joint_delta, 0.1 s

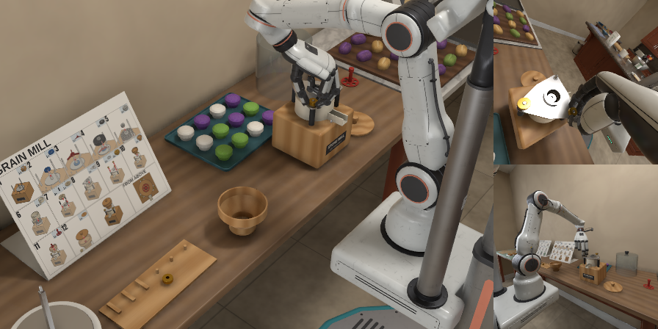R joints 1 11 100 -65 122 100, 472 -112 215, -1 0 -100, -78 -63 1, 15, tips 20 49 176, 34 87 177, 8 84 177, -14 57 84, -30 58 76. Torso joints 456. Base. Camera -419 1211 1275, 50 -59 -63, -76 -65 1

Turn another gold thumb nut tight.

R508510487500519500498t500499500i500501500m500501500r500499503l500500502 B500500500
